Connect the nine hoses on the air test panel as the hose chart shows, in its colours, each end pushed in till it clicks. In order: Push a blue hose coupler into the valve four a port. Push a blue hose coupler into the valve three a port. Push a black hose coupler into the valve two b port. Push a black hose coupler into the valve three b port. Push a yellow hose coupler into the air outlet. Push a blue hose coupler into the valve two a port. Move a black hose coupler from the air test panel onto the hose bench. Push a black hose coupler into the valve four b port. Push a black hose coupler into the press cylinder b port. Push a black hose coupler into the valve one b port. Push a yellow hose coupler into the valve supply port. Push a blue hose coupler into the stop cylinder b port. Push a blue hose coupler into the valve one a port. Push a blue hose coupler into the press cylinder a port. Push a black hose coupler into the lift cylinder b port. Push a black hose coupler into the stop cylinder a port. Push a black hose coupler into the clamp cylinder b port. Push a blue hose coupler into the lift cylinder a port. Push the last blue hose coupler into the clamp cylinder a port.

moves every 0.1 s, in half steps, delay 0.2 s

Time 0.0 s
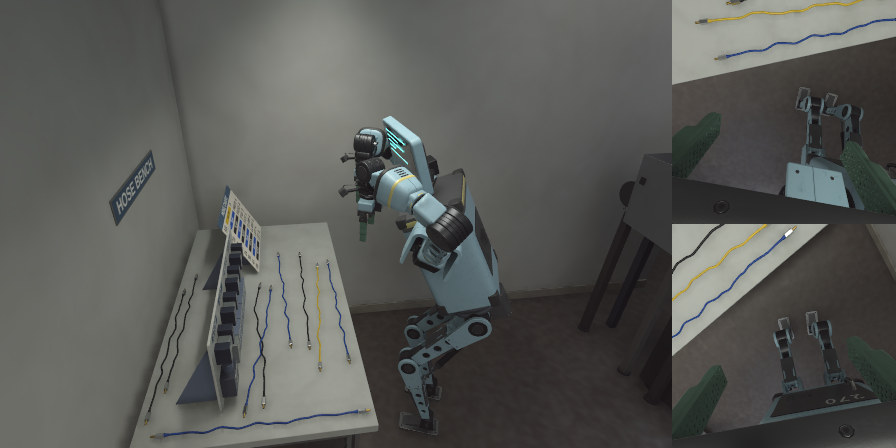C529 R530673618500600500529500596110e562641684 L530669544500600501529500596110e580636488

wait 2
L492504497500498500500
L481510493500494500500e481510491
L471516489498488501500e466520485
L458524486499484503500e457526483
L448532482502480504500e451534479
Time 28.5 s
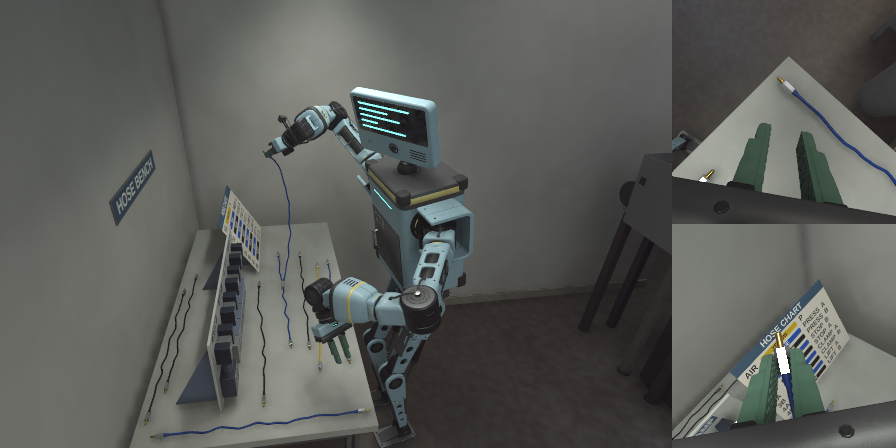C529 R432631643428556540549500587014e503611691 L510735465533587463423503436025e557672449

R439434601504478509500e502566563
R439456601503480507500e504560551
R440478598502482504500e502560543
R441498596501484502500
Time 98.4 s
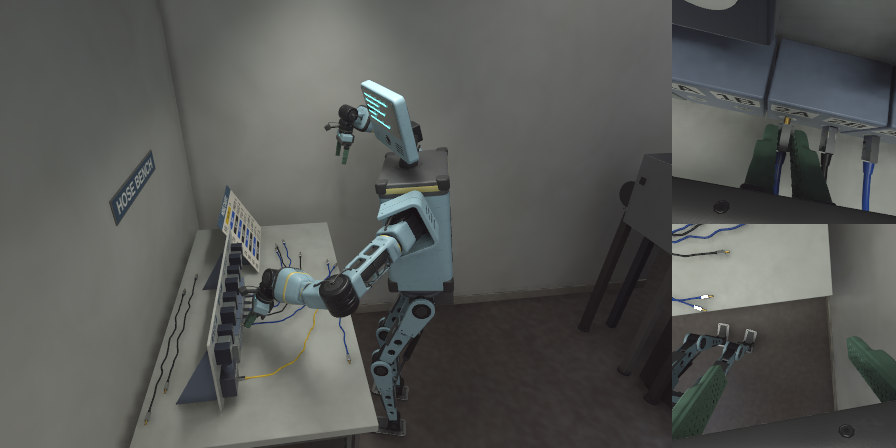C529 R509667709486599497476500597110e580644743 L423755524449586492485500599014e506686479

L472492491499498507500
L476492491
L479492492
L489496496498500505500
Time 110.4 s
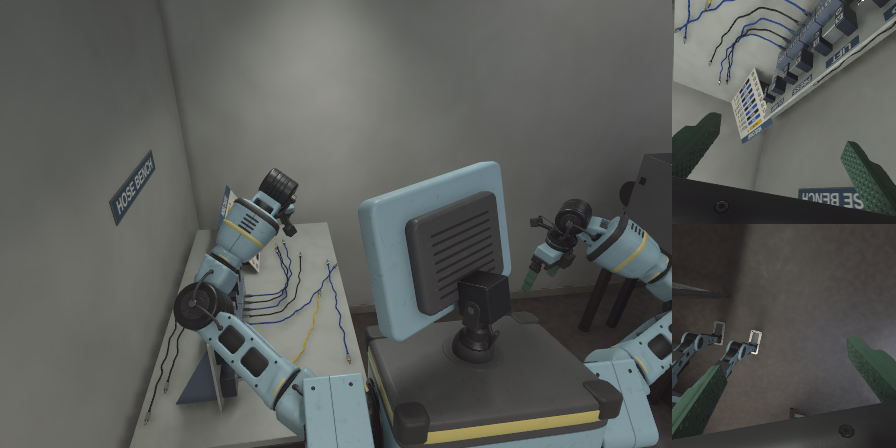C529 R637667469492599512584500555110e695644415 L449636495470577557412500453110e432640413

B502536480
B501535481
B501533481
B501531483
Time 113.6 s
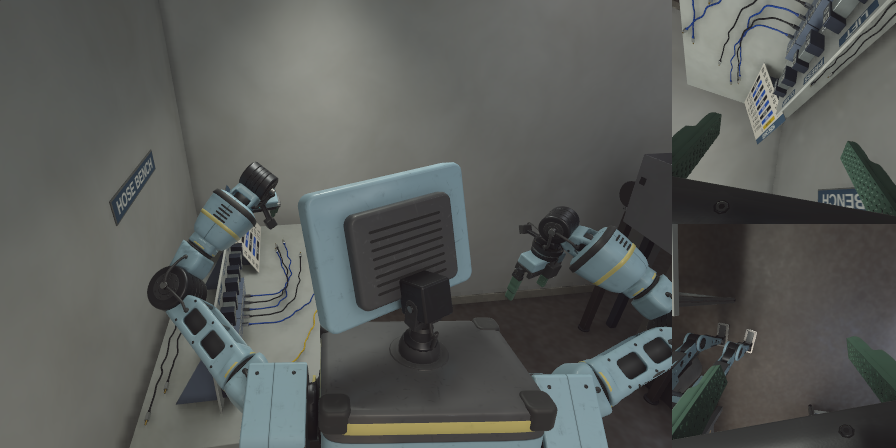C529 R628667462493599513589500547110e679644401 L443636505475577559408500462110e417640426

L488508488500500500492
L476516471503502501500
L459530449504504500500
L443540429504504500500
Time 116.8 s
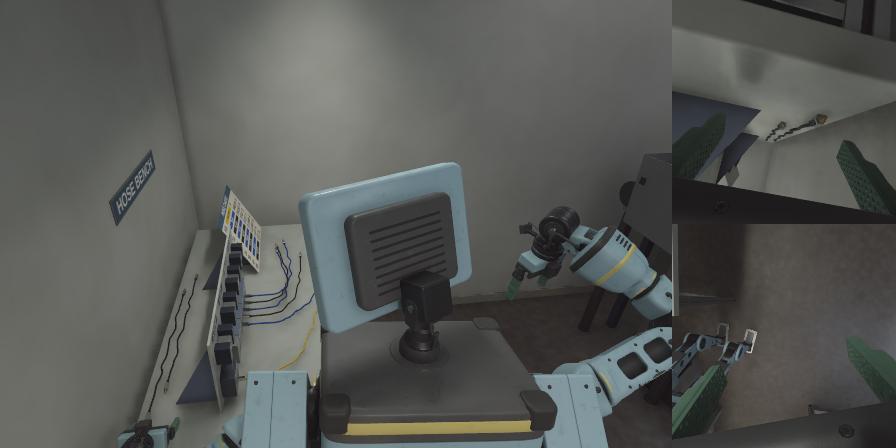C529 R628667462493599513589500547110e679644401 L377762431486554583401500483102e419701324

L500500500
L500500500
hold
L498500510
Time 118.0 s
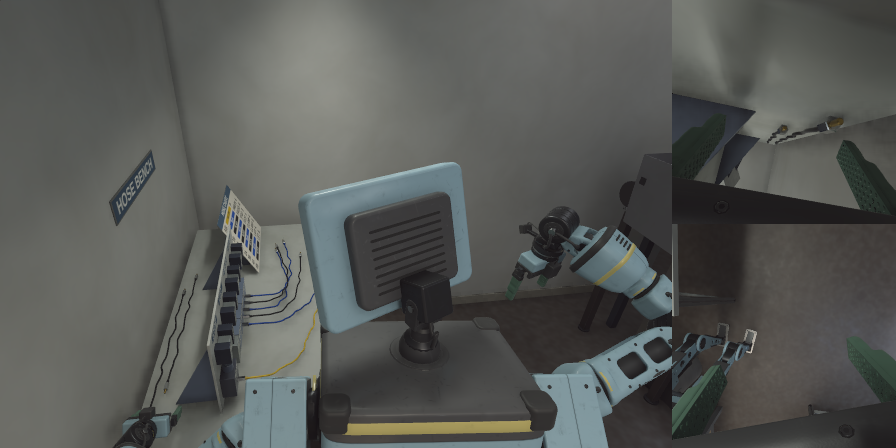C529 R628667462493599513589500547110e679644401 L374764444487554583401501485102e415707335

L500512504e509518509
L500508500
hold
hold
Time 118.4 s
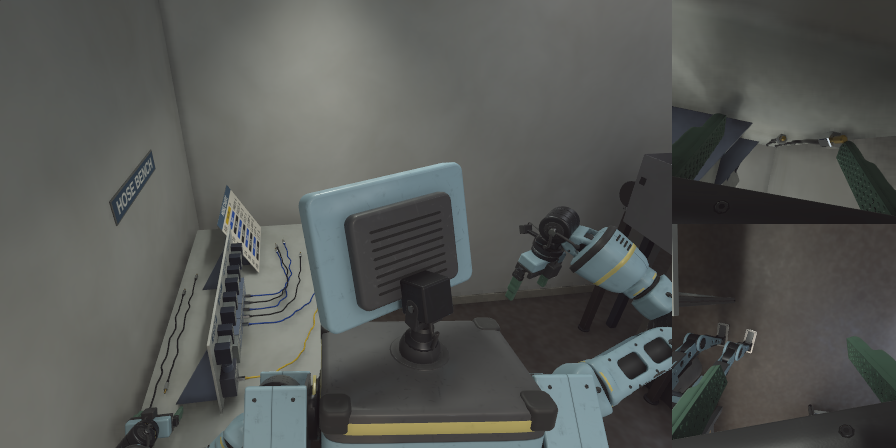C529 R628667462493599513589500547110e679644401 L374768445487554583401501485102e419713337

L500498500501500502460
L500500500501502502460
L500500500500502500460
L500500500500500500460
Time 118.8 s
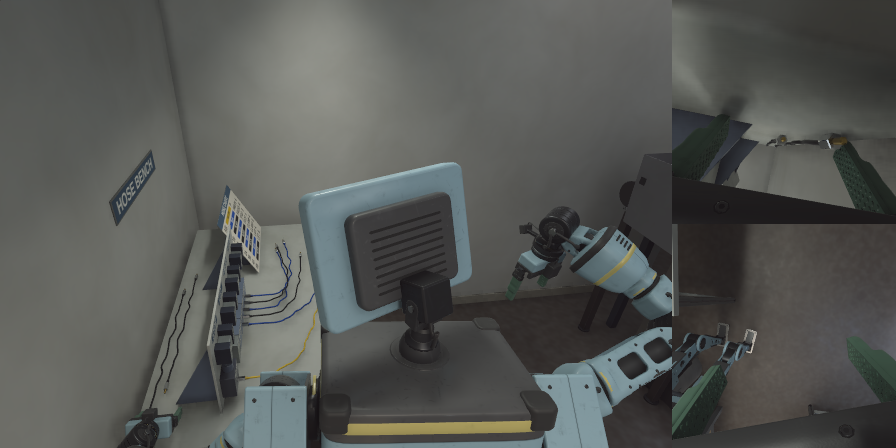C529 R628667462493599513589500547110e679644401 L374768445487554583401500485081e419713337

L500500500500498500460
L500500500500500500460
L500500500500500500462
hold
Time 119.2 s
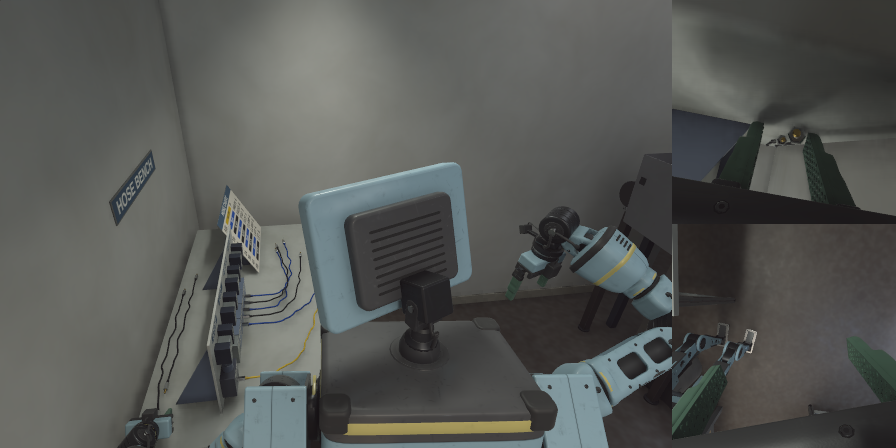C529 R628667462493599513589500547110e679644401 L374768445487554583401500485017e419713337

hold
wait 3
L499492503
L498480505
L498458510
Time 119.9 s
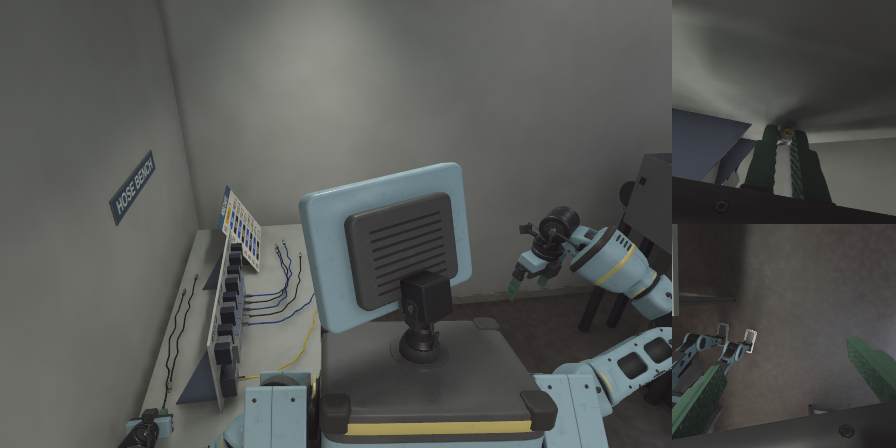C529 R628667462493599513589500547110e679644401 L374767445487554583401500485014e419713337

L497440512503502501500
L498418521504500500500e479464492
L502402528504498500500e476460496
L507388534504496500500e478464499
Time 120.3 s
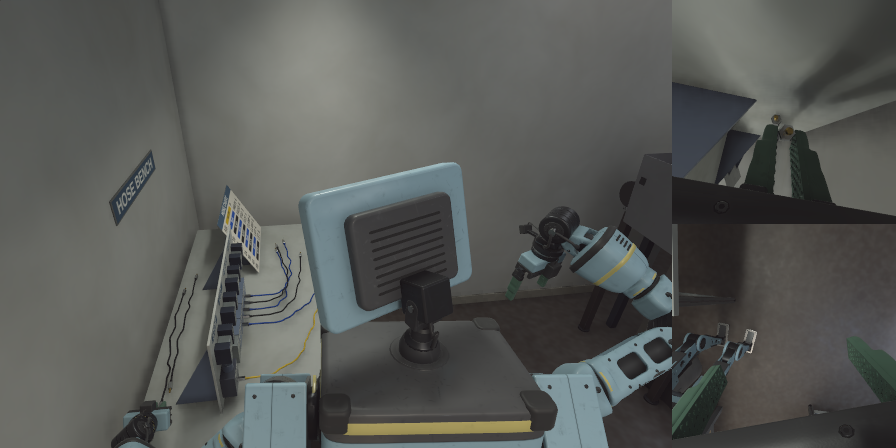C529 R628667462493599513589500547110e679644401 L374754448487552584401500485014e414706335

L511380539504494500500e481474507
L515378542504490500500e487492515
L518378544505488502500e488502526
L521378545505488502500e484504536
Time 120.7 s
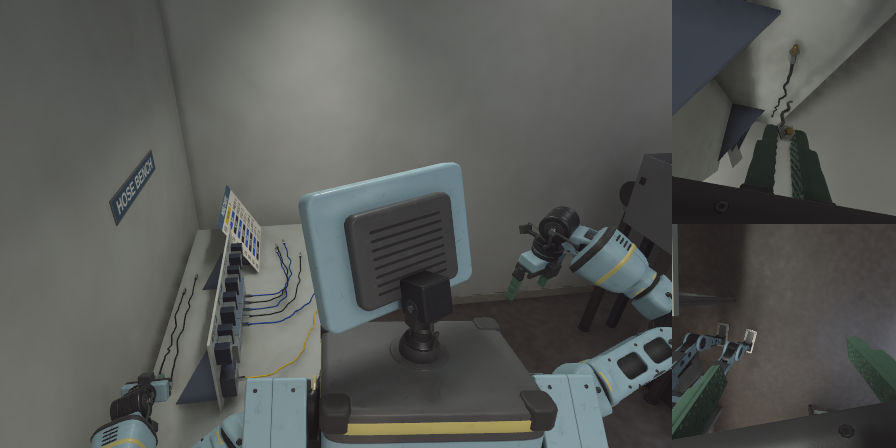C529 R628667462493599513589500547110e679644401 L376733455484551585402500482014e410700336

L522378547507488501500
L521378545510488502500e465466543
L520378544511488504500e460450543
L522376543511488504500e458436548
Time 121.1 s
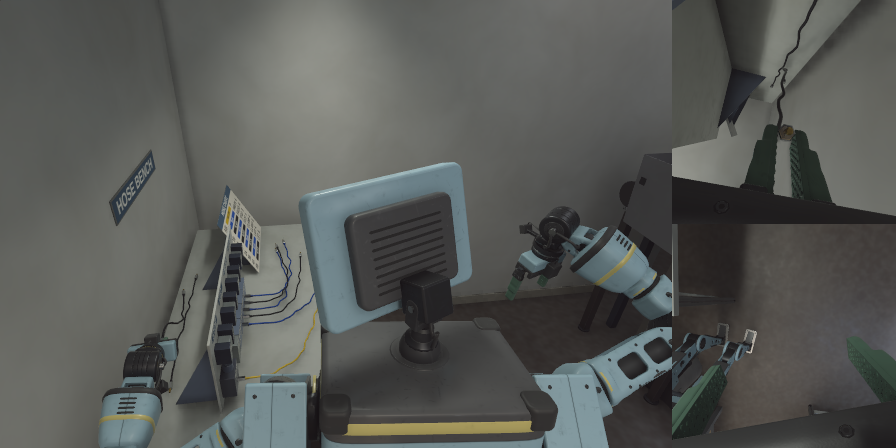C529 R628667462493599513589500547110e679644401 L380706464476547585404500473014e405697345

L522376543511488504500
L519376542513488505500
L516372539516488506500
L515372537516490506500
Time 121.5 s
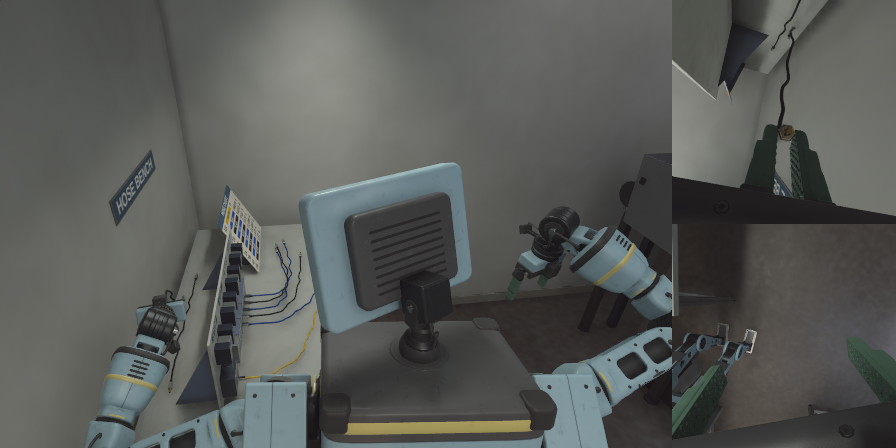C529 R628667462493599513589500547110e679644401 L385679473467539586406500465014e397684356

L514372535517490508500
L514372535517490508500
L514370535518490510500
L511370533518490510500
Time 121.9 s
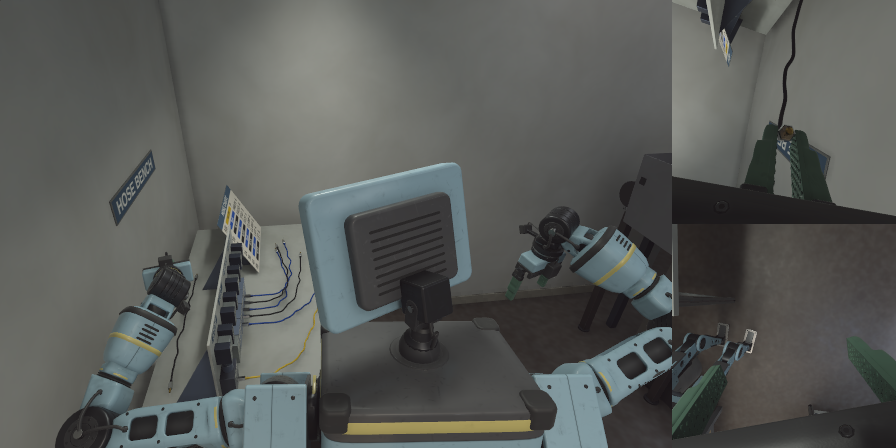C529 R628667462493599513589500547110e679644401 L388651481459527587410500457014e393669369

L510368531518492511500
L510368531518492511500
L512370530518492511500
L512368530521490512500
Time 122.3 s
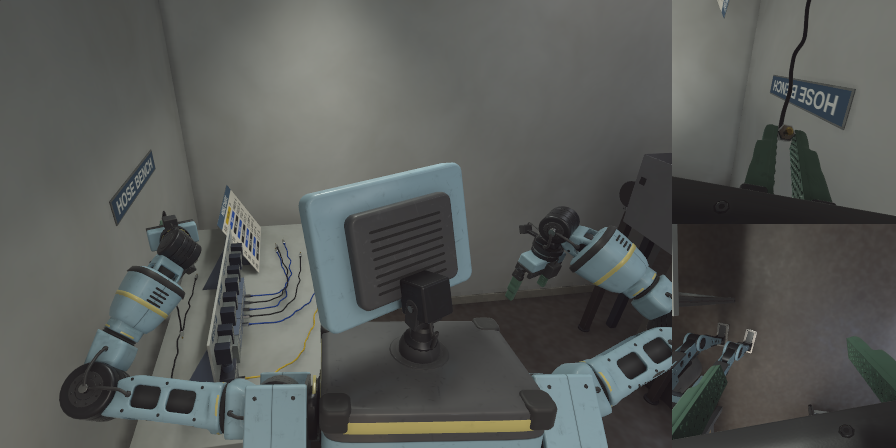C529 R628667462493599513589500547110e679644401 L391620489451511586413500451014e394654381

L509368529521492512500e524432548
L509368529520492515500e528432547
L509366524520492515500e534430546
L510374526519492513500
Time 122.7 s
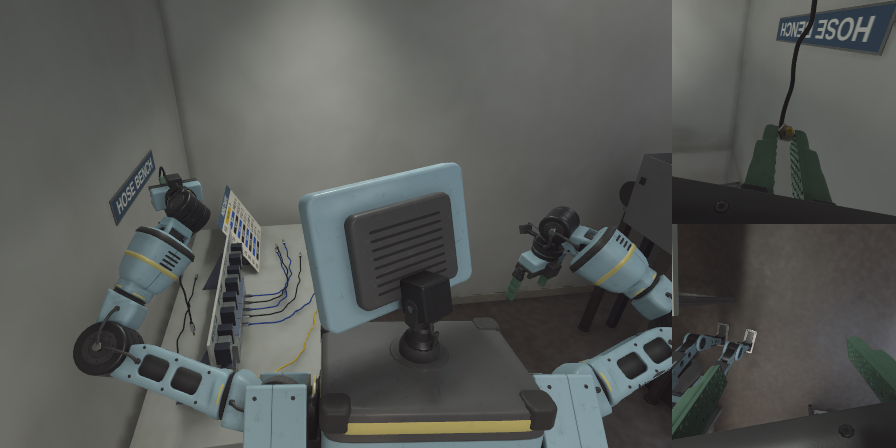C529 R628667462493599513589500547110e679644401 L393594495446496584416500446014e399639393

L508378523519492513500
L508394518517494512500
L507418515513496509500
L502442510510496508500e525470521
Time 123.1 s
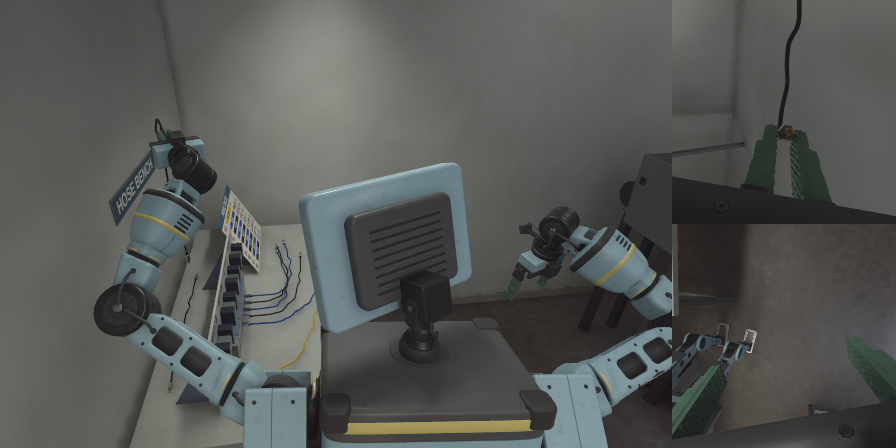C529 R628667462493599513589500547110e679644401 L395565501442479579419500441014e407627402

L501462506507498506500e517478508
L501480502
hold
L500500500
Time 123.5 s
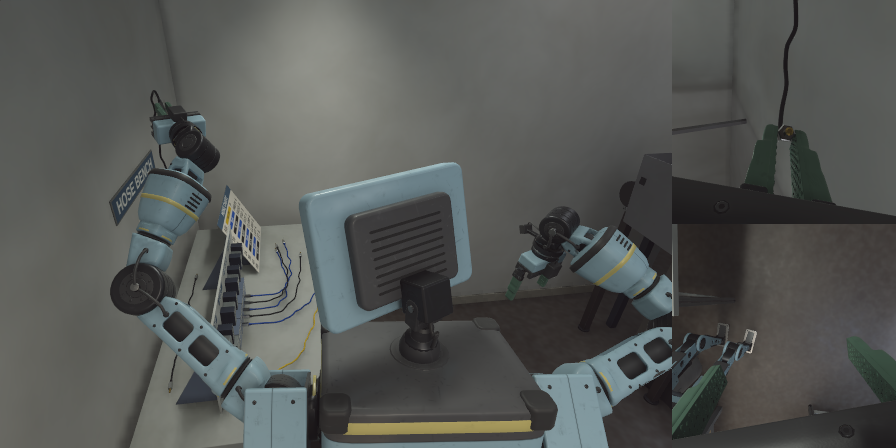C529 R628667462493599513589500547110e679644401 L395556502442473577420500439014e412622405

hold
hold
hold
hold
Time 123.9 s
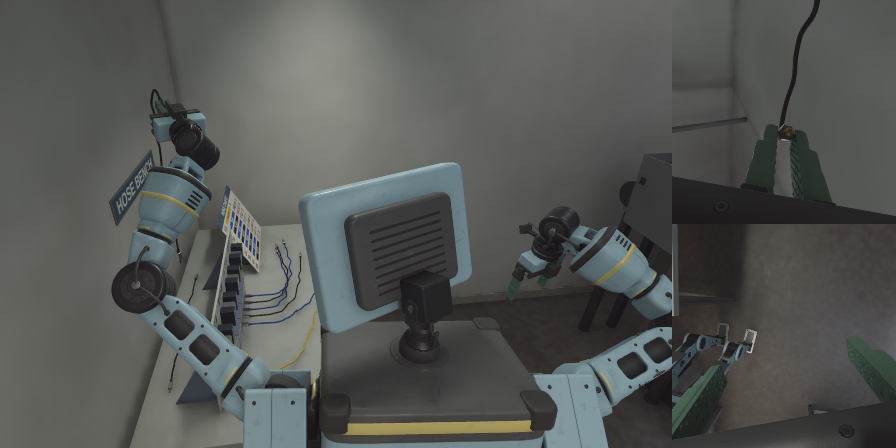C529 R628667462493599513589500547110e679644401 L396556502442473577420500440014e412622405

hold
hold
hold
hold
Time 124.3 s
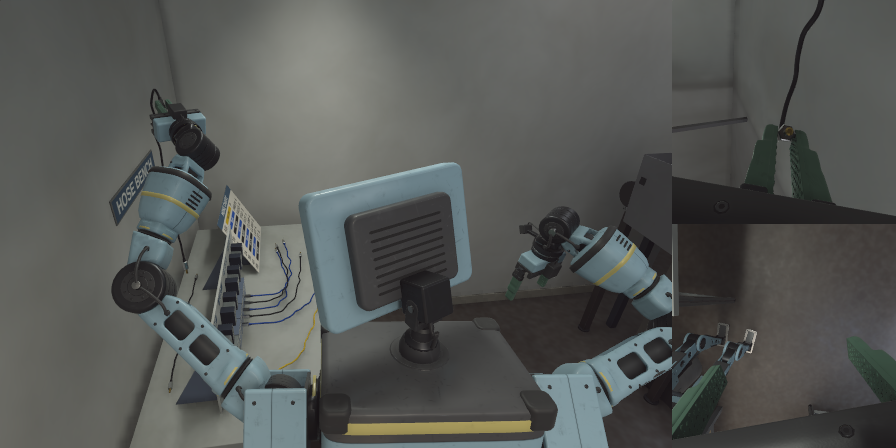C529 R628667462493599513589500547110e679644401 L396556502442473577420500440014e412622405

hold
hold
hold
hold
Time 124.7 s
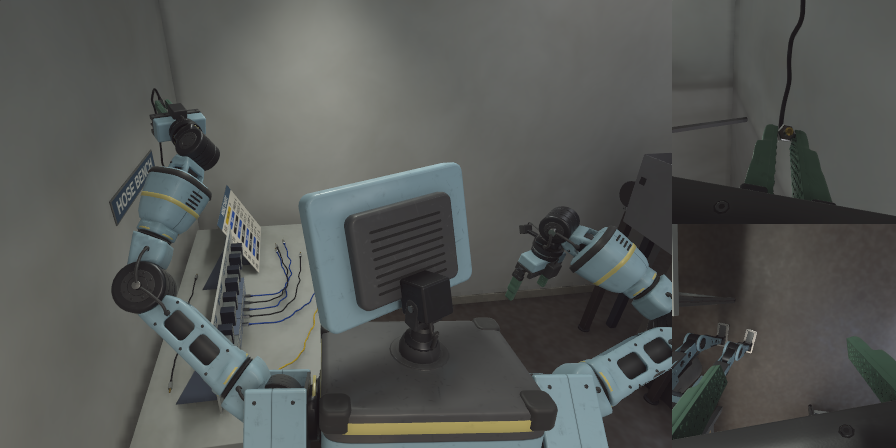C529 R628667462493599513589500547110e679644401 L396556502442473577420500440014e412622405

hold
hold
hold
hold
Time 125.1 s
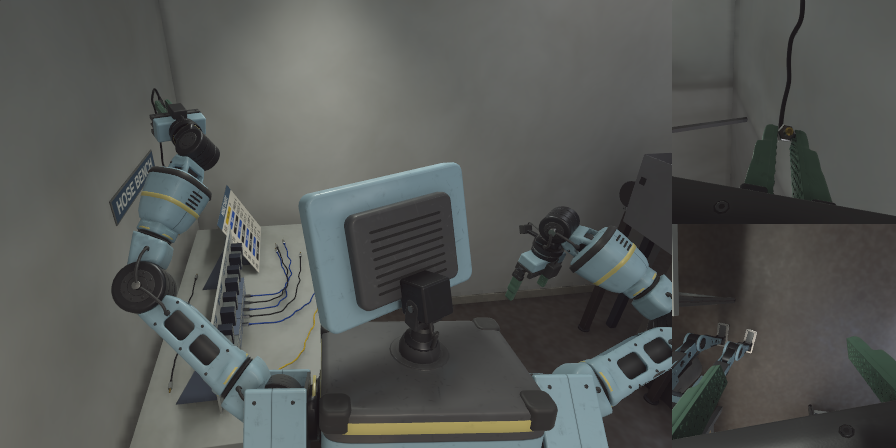C529 R628667462493599513589500547110e679644401 L396556502442473577420500440014e412622405

hold
hold
hold
hold
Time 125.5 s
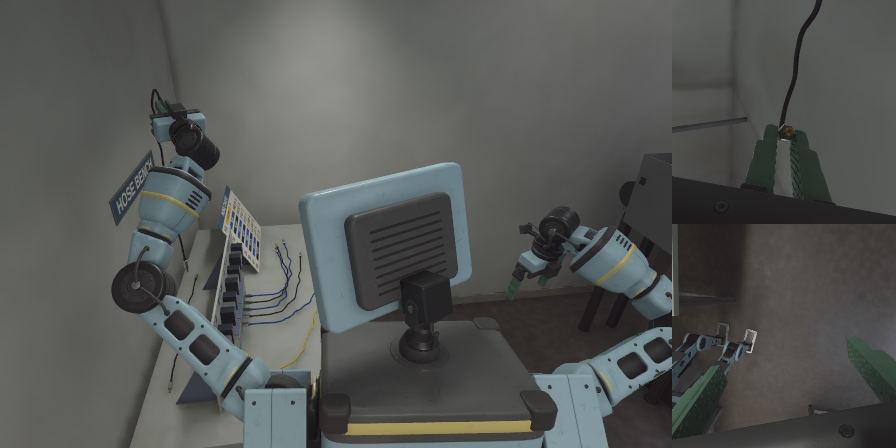C529 R628667462493599513589500547110e679644401 L396556502442473577420500440014e412622405

hold
hold
hold
hold
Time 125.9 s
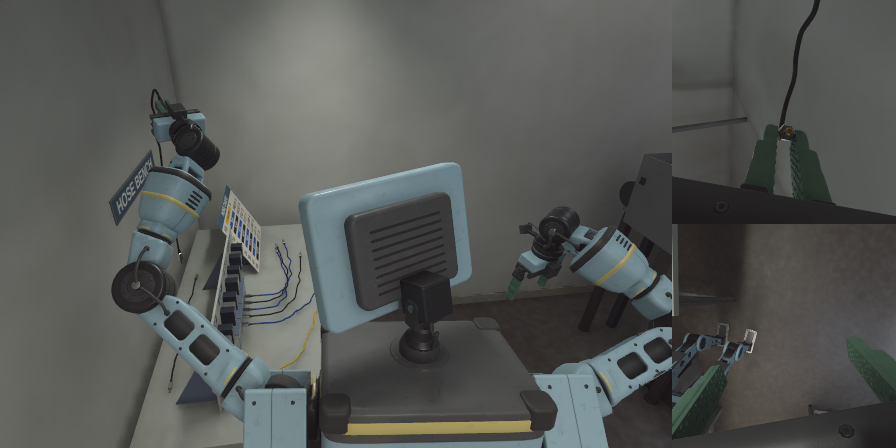C529 R628667462493599513589500547110e679644401 L396556502442473577420500440014e412622405

hold
hold
hold
hold
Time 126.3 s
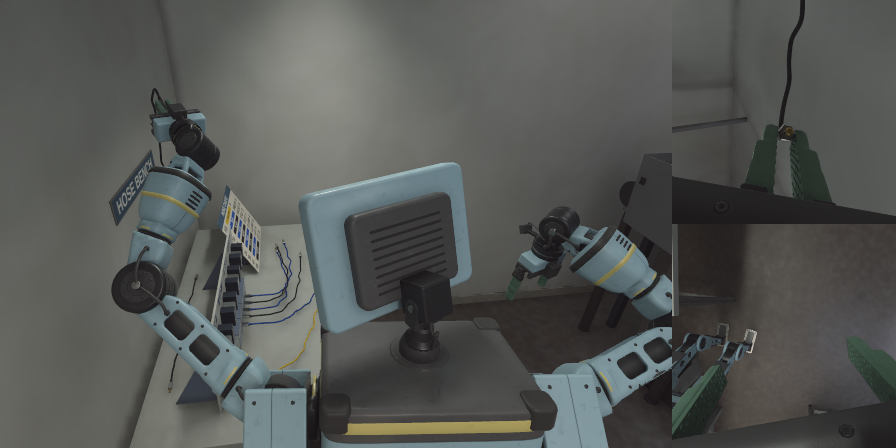C529 R628667462493599513589500547110e679644401 L396556502442473577420500440014e412622405

hold
hold
hold
hold
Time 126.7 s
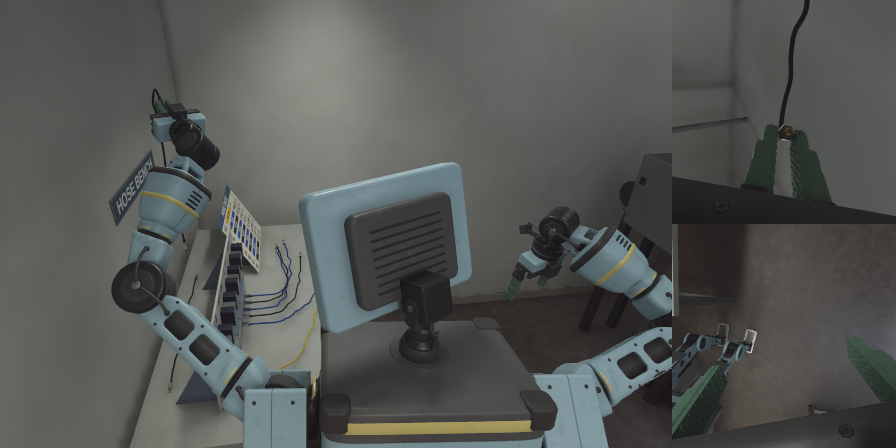C529 R628667462493599513589500547110e679644401 L396556502442473577420500440014e412622405

hold
hold
hold
hold
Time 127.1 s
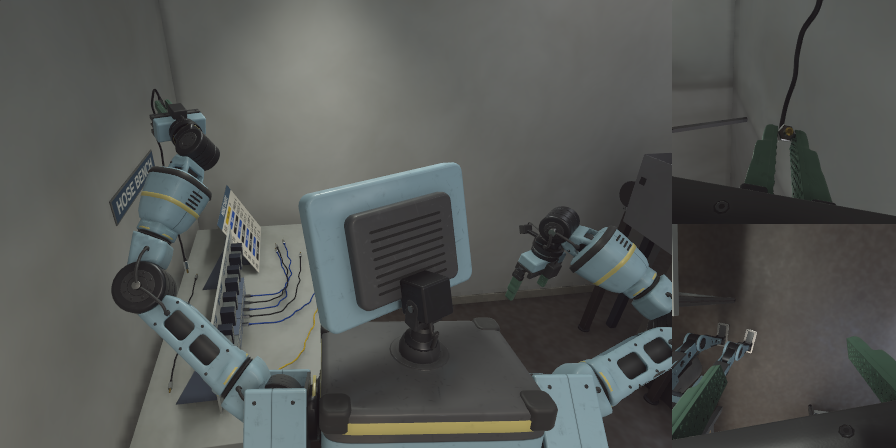C529 R628667462493599513589500547110e679644401 L396556502442473577420500440014e412622405

hold
hold
hold
hold
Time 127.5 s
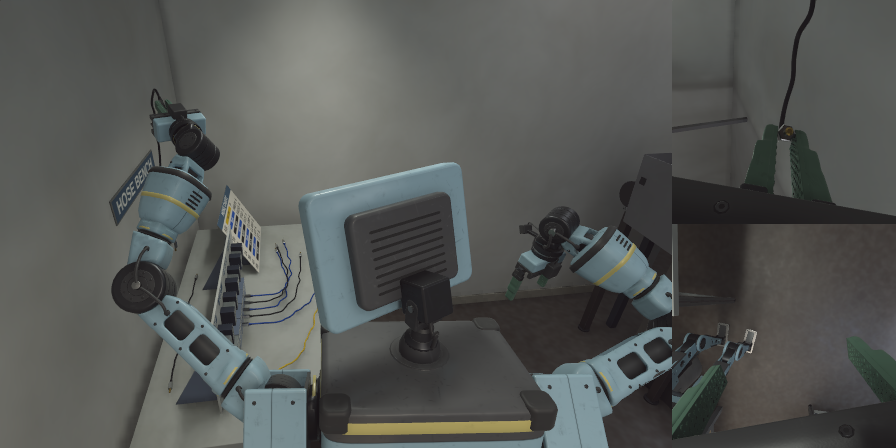C529 R628667462493599513589500547110e679644401 L396556502442473577420500440014e412622405

hold
hold
hold
hold
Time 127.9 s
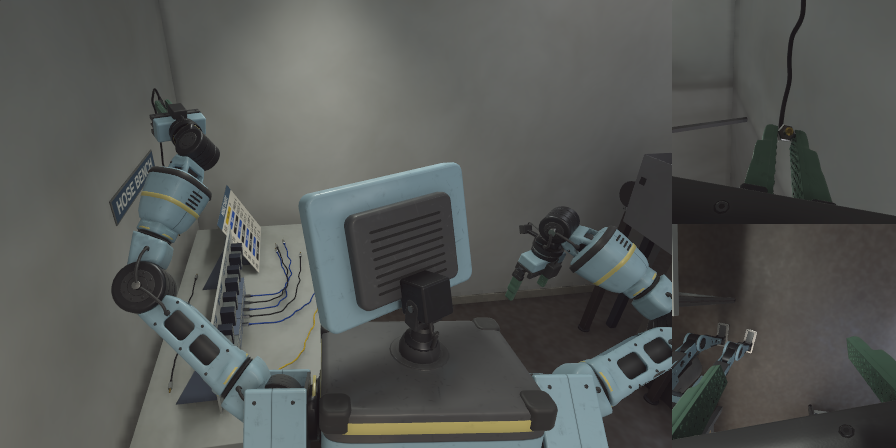C529 R628667462493599513589500547110e679644401 L396556502442473577420500440014e412622405

hold
hold
hold
hold
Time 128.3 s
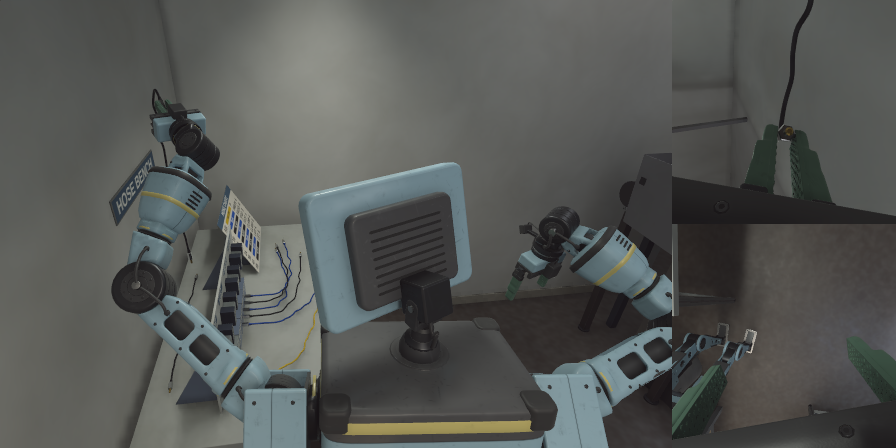C529 R628667462493599513589500547110e679644401 L396556502442473577420500440014e412622405

hold
hold
hold
hold
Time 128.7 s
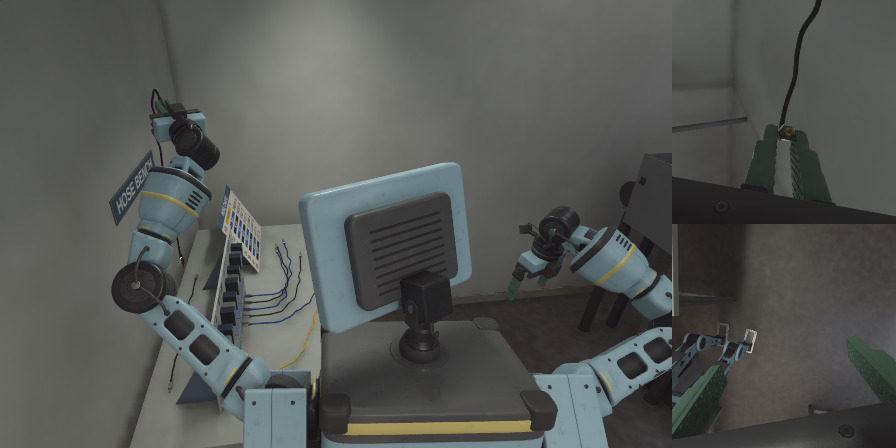C529 R628667462493599513589500547110e679644401 L396556502442473577420500440014e412622405

hold
hold
hold
hold
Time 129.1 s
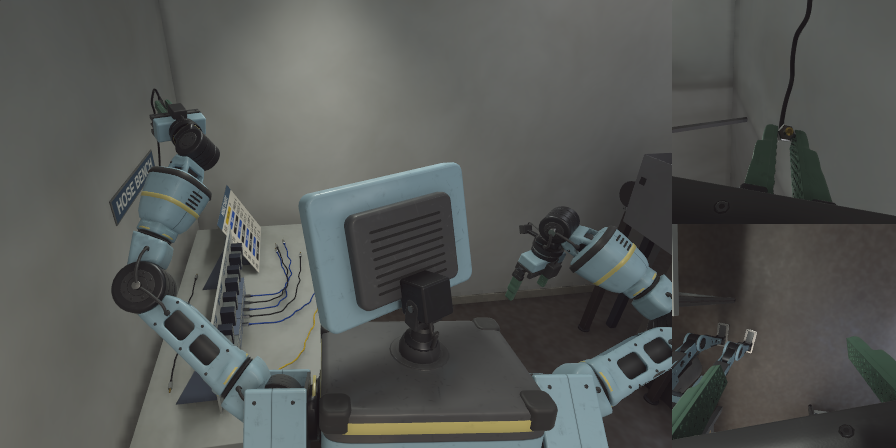C529 R628667462493599513589500547110e679644401 L396556502442473577420500440014e412622405

hold
hold
hold
hold
